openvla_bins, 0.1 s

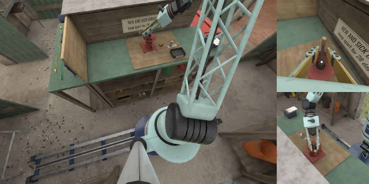R 66 -552 850, -68 13 72, 25 -88 40, 35. Camera 703, 0 -42 -91

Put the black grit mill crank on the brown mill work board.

127 128 128 128 128 128 41
